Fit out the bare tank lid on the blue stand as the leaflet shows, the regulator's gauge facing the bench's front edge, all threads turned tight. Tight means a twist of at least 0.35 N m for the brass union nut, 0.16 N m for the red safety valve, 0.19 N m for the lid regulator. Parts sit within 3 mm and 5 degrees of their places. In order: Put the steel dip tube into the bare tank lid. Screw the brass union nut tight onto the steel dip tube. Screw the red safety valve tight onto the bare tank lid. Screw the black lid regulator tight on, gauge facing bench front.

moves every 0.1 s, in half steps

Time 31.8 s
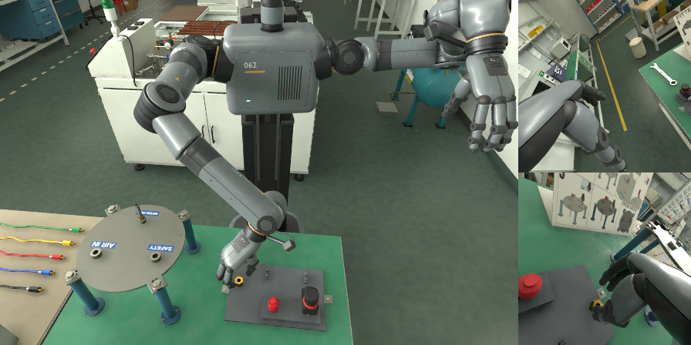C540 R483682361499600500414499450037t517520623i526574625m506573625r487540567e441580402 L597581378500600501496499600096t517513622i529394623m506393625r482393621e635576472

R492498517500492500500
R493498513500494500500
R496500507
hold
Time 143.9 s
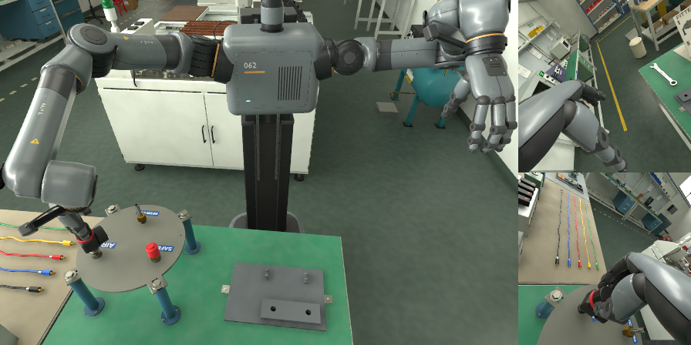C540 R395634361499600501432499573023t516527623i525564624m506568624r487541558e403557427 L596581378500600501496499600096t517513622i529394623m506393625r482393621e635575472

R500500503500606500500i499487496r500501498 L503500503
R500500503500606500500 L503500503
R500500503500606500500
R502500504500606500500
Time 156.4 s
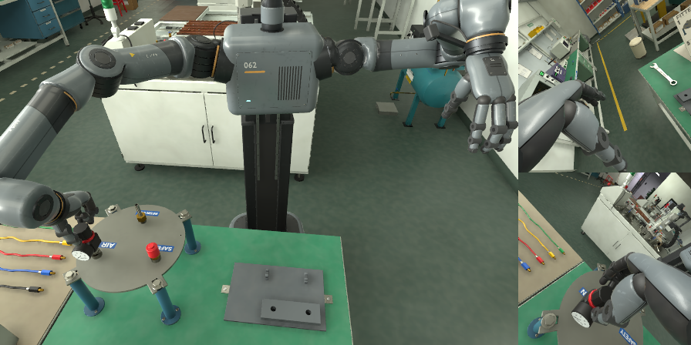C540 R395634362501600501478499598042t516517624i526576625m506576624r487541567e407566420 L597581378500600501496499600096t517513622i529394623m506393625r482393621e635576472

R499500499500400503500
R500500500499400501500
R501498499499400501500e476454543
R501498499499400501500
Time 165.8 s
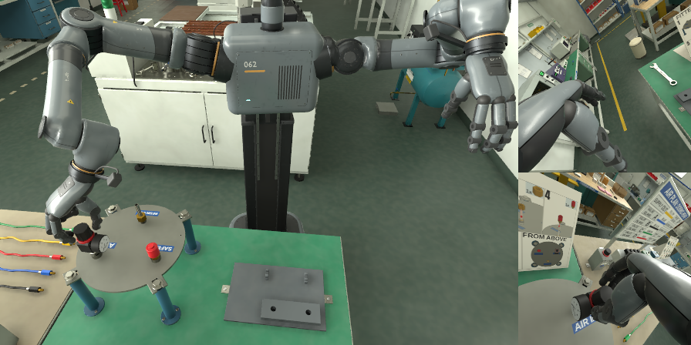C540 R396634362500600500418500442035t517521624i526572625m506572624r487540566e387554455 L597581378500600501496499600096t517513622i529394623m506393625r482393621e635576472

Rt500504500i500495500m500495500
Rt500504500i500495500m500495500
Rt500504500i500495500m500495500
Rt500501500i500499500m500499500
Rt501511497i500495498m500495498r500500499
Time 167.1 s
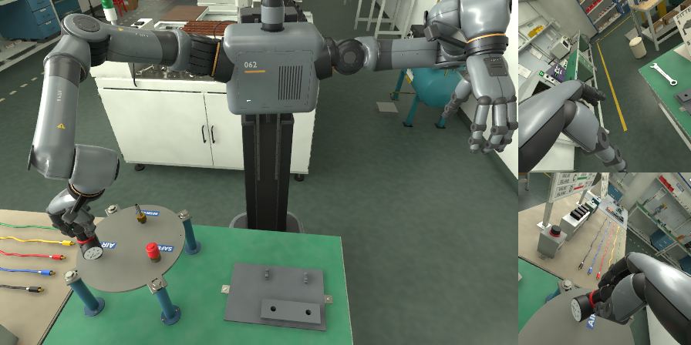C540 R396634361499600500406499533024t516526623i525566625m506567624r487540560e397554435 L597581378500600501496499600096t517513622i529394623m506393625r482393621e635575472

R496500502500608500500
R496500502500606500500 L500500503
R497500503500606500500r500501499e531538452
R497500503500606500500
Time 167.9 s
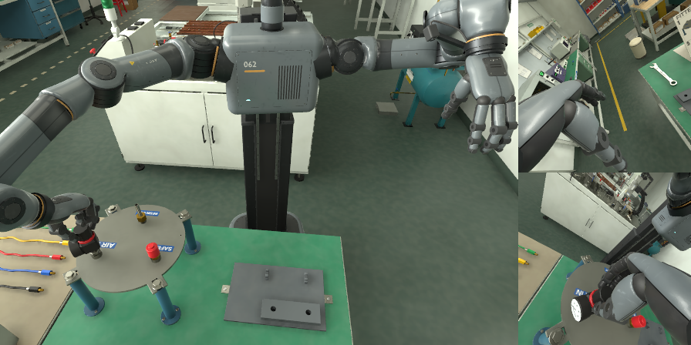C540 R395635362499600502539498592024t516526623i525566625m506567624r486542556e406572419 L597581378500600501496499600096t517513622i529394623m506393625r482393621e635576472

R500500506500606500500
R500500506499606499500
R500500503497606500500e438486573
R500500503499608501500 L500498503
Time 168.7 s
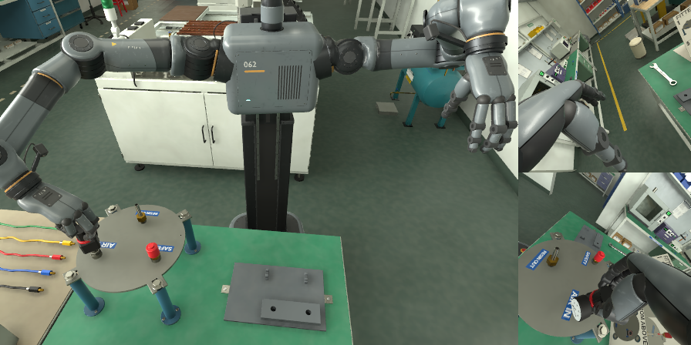C540 R396635363500600502593501463024t517526623i525566625m506567624r486543556e386567449 L597581378500600501496499600096t517513622i529394623m506393625r482393621e635576472

R501498501497552500500
R503498500499546501500
R503498500499546501500t504525492i499487496m500487495
R500498500497546500500t504522494i499489497m500489496
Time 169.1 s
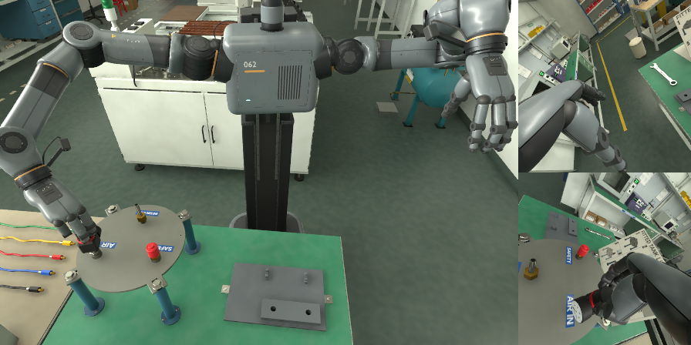C540 R397635363501600502574501433024t515526623i525566625m506567624r486543556e384564459 L597581378500600501496499600096t517513622i529394623m506393625r482393621e635575472

R500498500497546500500t506525492i499488496m500487495
R500498500500548500500t507528490i499487495m500485494
R499498499500548500500i499487496
R499498499500546500500i499488496
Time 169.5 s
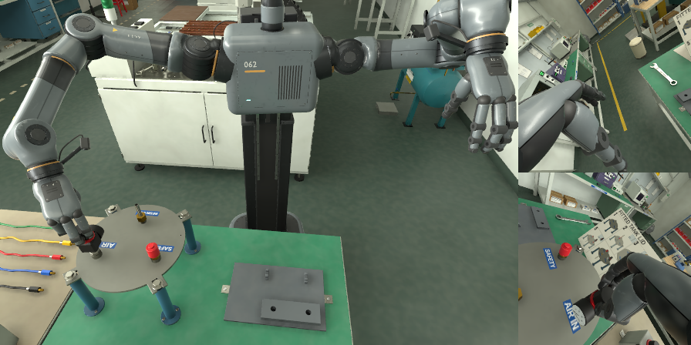C540 R398635363501600502547501412023t513526623i525564624m506568625r486543556e383561465 L597581378500600501496499600096t517513622i529394623m506393625r482393621e635575472

R496498499499536501500t509528491
R496498499499520501500
L499500499
R496498499500502500500t511528491
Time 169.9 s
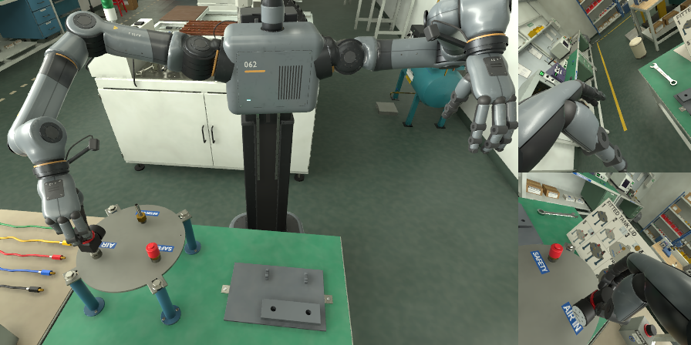C540 R398635363501600501536501407023t513526623i525564624m506568625r486543556e383560467 L597581378500600501496499600096t517513622i529394623m506393625r482393621e635575472

hold
Rt506515496i499494498m500492497
R494498500500500500500t499500500i500499500m500499500
R494498500500498500500t499499500i500501500m500501500
Rt499499500i500502500m500501500
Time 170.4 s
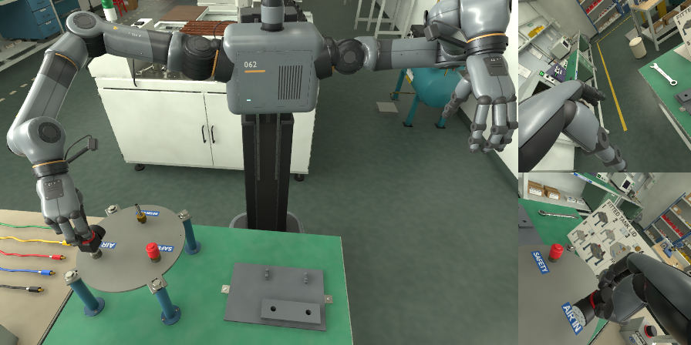C540 R397635363501600501537501407026t513524624i525566624m506569625r486543556e383560467 L597581378500600501496499600096t517513622i529394623m506393625r482393621e635575472

R497500500500498500500t500499500i500502500m500502500
R500502500500496500500t500498500i500502500m500503500
R500498500501498501500t501491500i501509500m500508500r500499504
R500490500501504501500t502487500i501515500m500512500r500498506
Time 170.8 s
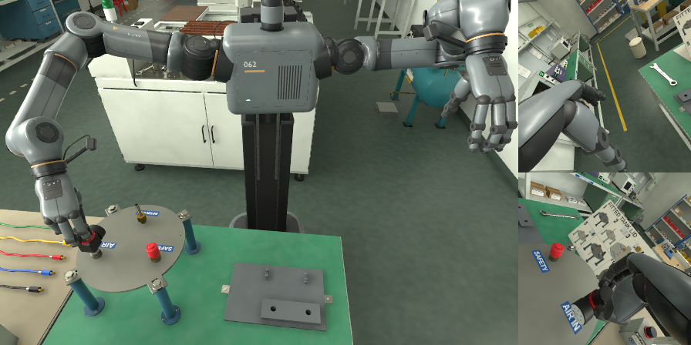C540 R397635363501600501538501407034t513521624i526570624m506573625r487542557e383560467 L597581378500600501496499600096t517513622i529394623m506393625r482393621e635575472

R502476504t503484500i502518500m500516500r500498508 L501500501
R503462511500498500500t502487500i501514500m500513499
R504448523500492500500r500500504
R504442539500484500500
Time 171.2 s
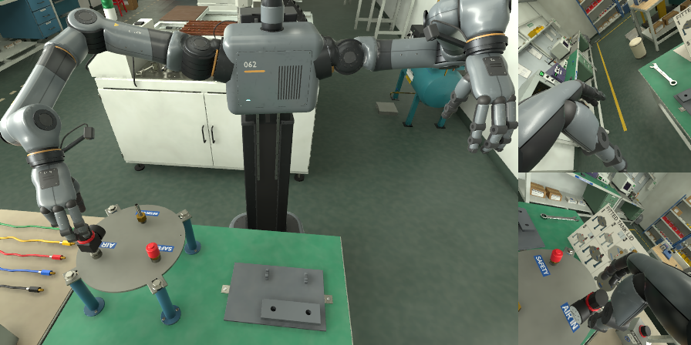C540 R397627365500600501538501408068t516505624i527589625m506589624r487540565e383558471 L597581378500600501496499600096t517513622i529394623m506393625r482393621e635576472

R508444556501478499500m500501500
R508446573501474499500r500500501e505494562
R510448583500470500500t501500500e507500569
R512450584499468499500
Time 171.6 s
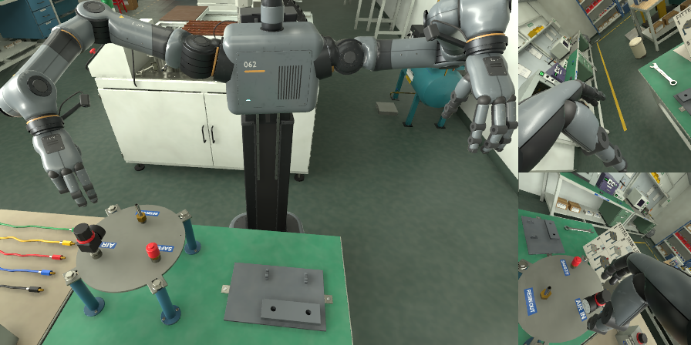C540 R399615380500600501555501417070t516503624i527589625m506590624r487540566e385556485 L597581378500600501496499600096t517513622i529394623m506393625r482393621e635576472

R510456580501470499500
R508462570503474500500
R506470552501480499500
R505480532501488499500
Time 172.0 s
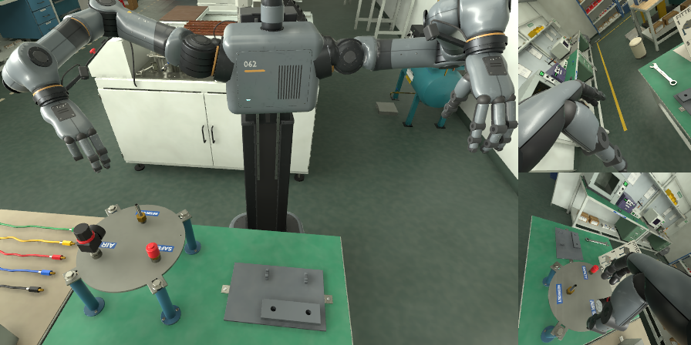C540 R401606395500600500570500429070t517503624i527589625m506590624r487540567e388556497 L597581378500600501496499600096t517513622i529394623m506393625r482393621e635576472

R502490518501492499500
hold
hold
hold
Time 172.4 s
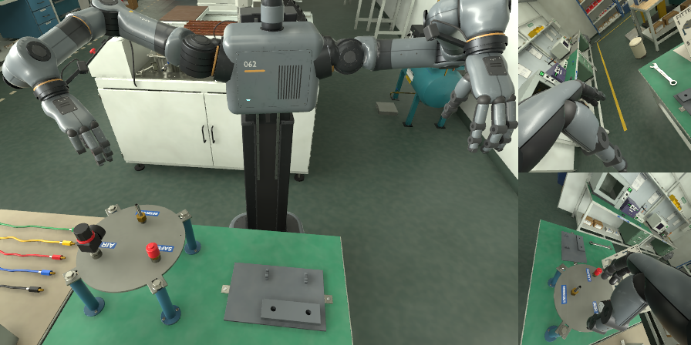C540 R401605397500600501573500431070t517503624i527589625m506590624r487540567e388556498 L597581378500600501496499600096t517513622i529394623m506393625r482393621e635576472

hold
hold
R501500499
hold
hold
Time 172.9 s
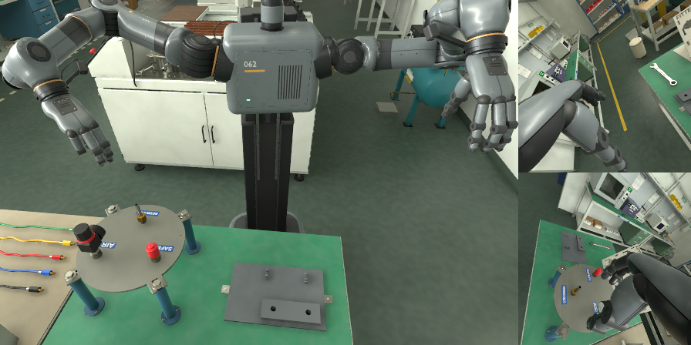C540 R401605397500600501573500431070t517503624i527589625m506590624r487540567e388556498 L597581378500600501496499600096t517513622i529394623m506393625r482393621e635576472

hold
hold
hold
hold
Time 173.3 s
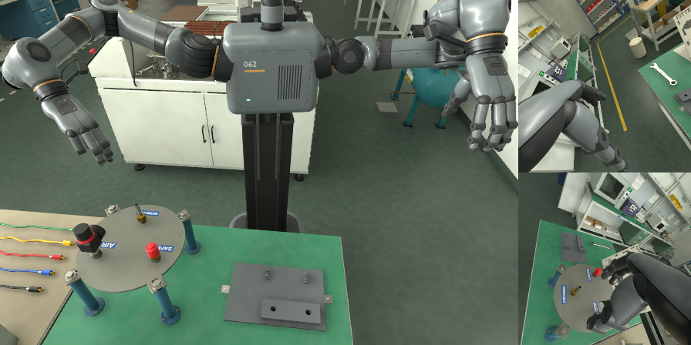C540 R401605397500600501573500431070t517503624i527589625m506590624r487540567e388556498 L597581378500600501496499600096t517513622i529394623m506393625r482393621e635576472

hold
hold
hold
hold
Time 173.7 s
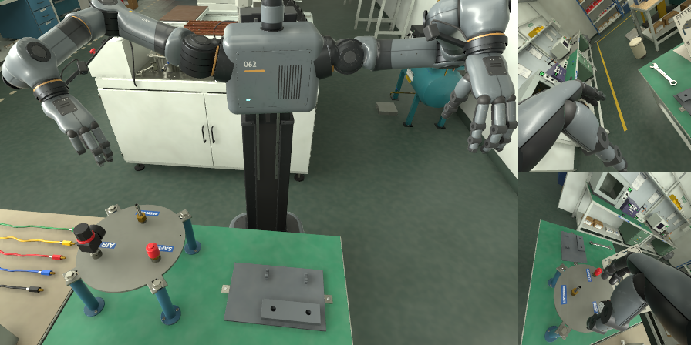C540 R401605397500600501573500431070t517503624i527589625m506590624r487540567e388556498 L597581378500600501496499600096t517513622i529394623m506393625r482393621e635576472

done
